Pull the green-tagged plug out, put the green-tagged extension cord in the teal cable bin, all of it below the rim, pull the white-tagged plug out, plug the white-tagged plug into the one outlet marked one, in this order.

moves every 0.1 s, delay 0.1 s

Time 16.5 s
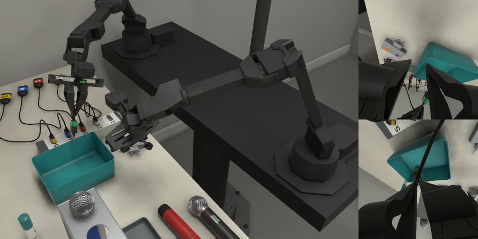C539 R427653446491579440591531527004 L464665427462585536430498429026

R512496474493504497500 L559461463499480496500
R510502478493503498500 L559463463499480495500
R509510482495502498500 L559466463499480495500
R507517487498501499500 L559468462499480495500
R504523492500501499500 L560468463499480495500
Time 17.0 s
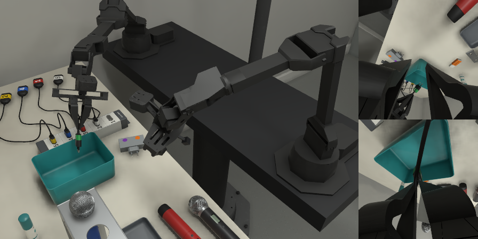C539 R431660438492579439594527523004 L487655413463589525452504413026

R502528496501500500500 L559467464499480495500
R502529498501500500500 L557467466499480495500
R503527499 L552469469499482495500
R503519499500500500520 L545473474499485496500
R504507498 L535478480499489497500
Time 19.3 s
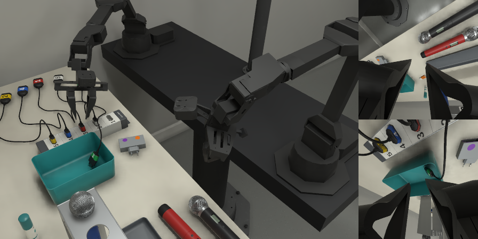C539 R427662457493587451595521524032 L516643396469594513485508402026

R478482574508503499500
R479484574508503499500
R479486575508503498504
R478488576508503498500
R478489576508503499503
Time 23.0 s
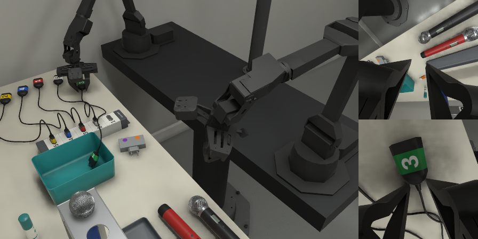C539 R405697539499600497599501512022 L516643396469594513485508402026

hold
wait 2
R499481490496500501500
R499463482493500502500
R499442475489500503500
R500425468486500504500
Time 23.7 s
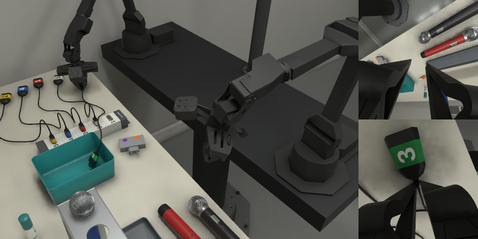C539 R406694538499600497599501511006 L516643396469594513485508402026

R502419464484501503500
R505418460483501503500
R508418455481501502500
R510419450479501502500
R510421445476502502500
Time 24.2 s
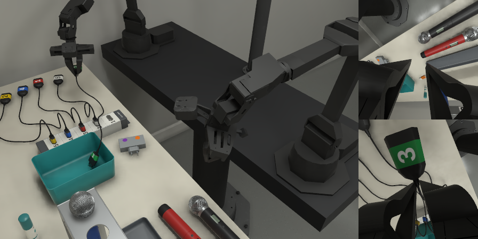C539 R407668525497598480599505509006 L516643396469594513485508402026

R510423441474502503500
R510432437474503502500
R510439434473503502500
R512441431473503501500
R513443430472502501500
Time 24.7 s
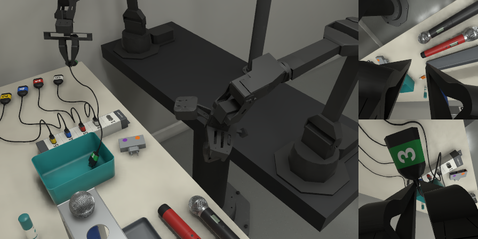C539 R411646504494588452600508503006 L516643396469594513485508402026

R514442430472502501500
R514440431471503502500
R514438432471503502500
R514435434471503502500
R514434436470502502500
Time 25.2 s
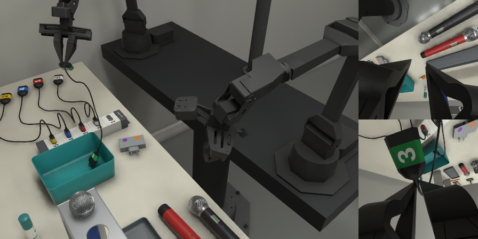C539 R415629478491567426599510496006 L516643396469594513485508402026

R513433438470502502500
R514433439470503502500
R514432439470503501500
R516431439470502501500
R516431441471502502500
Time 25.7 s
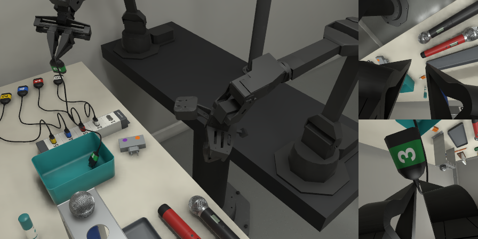C539 R420607452486534407599508488006 L516643396469594513485508402026

R514434446473502502500
R513438454475501502500
R511448466480501502500
R509458478485500502500
R506468489
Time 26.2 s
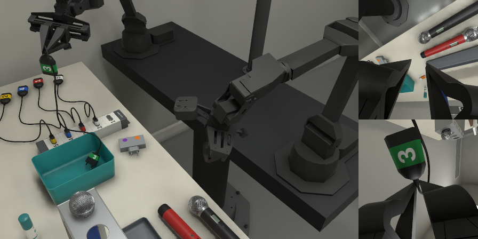C539 R423593434484510402599505484006 L516643396469594513485508402026

R505475497493500501500
hold
hold
hold
hold
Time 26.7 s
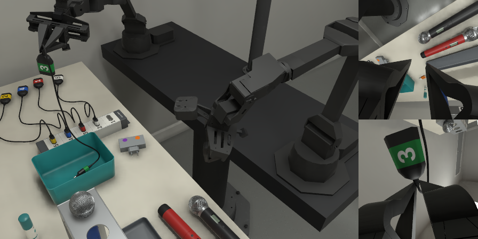C539 R423591432483506402598506483006 L516643396469594513485508402026

hold
hold
hold
hold
hold
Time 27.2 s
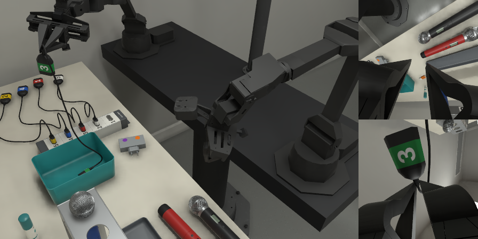C539 R423591432483506402598506483006 L516643396469594513485508402026

hold
hold
hold
hold
hold
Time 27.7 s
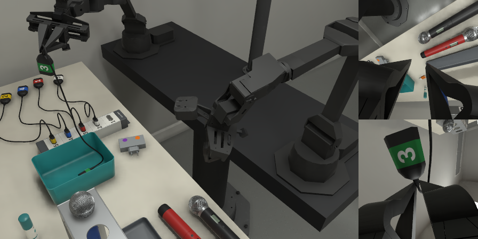C539 R423590432483506402598506483006 L516643396469594513485508402026

hold
hold
hold
hold
hold
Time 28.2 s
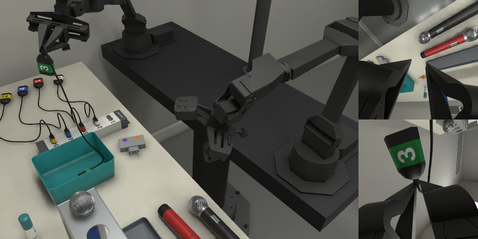C539 R423590432483506402598506483006 L516643396469594513485508402026

hold
hold
hold
hold
hold
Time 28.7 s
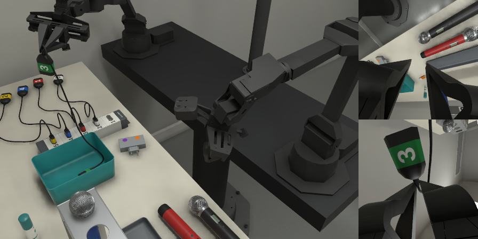C539 R423590432483506402598506483006 L516643396469594513485508402026

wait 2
R505488506500499500500
R505500507504499499500
R506522505510499498500
R506540502515499497500
R505547502518499497500
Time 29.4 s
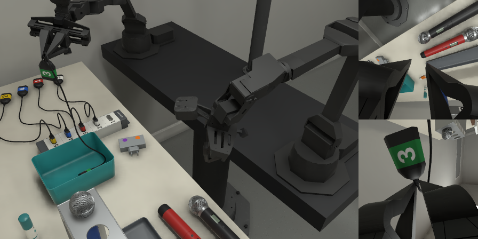C539 R423597431483514402599505484006 L516643396469594513485508402026

R505554501520499497500
R505564499521499497500
R506565500521499497500
R509560500519499497500
R511556500516499498500
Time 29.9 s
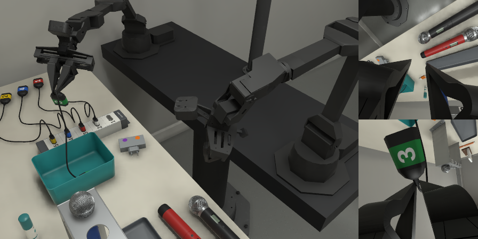C539 R424627431486545412599505486006 L516643396469594513485508402026

R514552499514498498500
R516550498512498498500
R517550498511498498500
R516546497509498498500
R514539496507498499500
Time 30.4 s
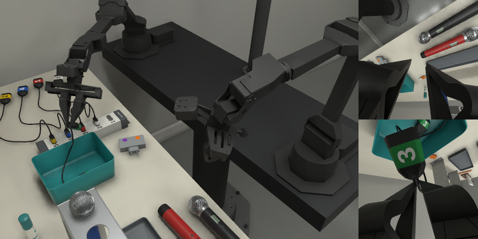C539 R427652432488563424599505489006 L516643396469594513485508402026

R512533495505498499500
R510529494503499499500
R509525494502499499500
R509518494
R508510495499499500512
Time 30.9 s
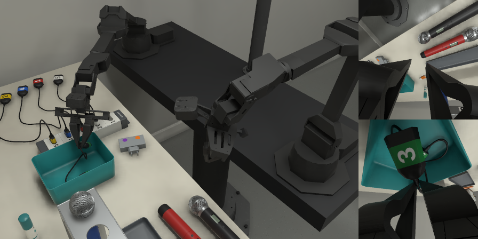C539 R431672432491572432600504491006 L516643396469594513485508402026

R507499495
hold
hold
hold
hold
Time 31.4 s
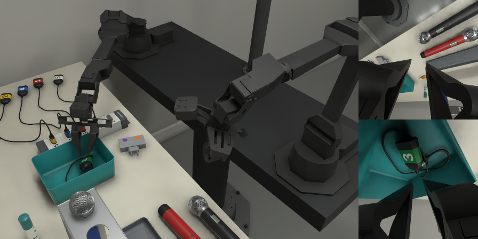C539 R432678431492573432600504492018 L516643396469594513485508401026

hold
R502466497496499500500
R501444499494499501500
R498430512495495501500
R494421526496491501505
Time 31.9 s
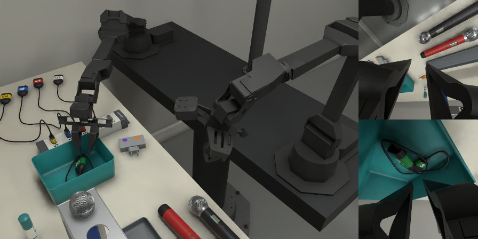C539 R432677432492575434600504492018 L516643396469594513485508401026

R490432546499486501500
R484453561502484501506
R481469569503483500500
R483476573504482500500
R486478574504481499500
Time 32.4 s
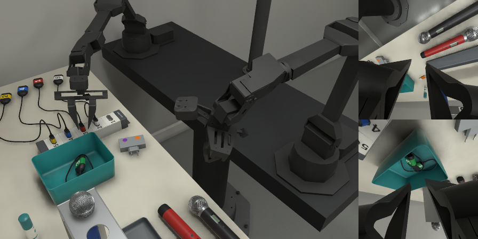C539 R430665452506579438599505516026 L516643396469594513485508401026

R489480574505480499505
R492483569505481499500
R494488561504483499500
R498502544503486499500
R503517526503490499500
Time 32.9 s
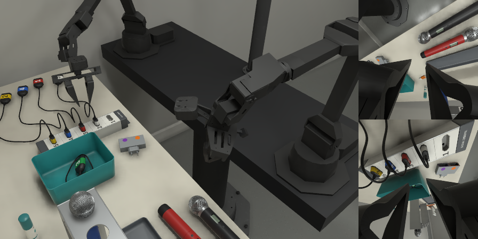C539 R426665477520584450592502540031 L516643396469594513485508401026

R508522506501494500500
R511522491499496500500
R513525482
R515525479
R513519479497499501500
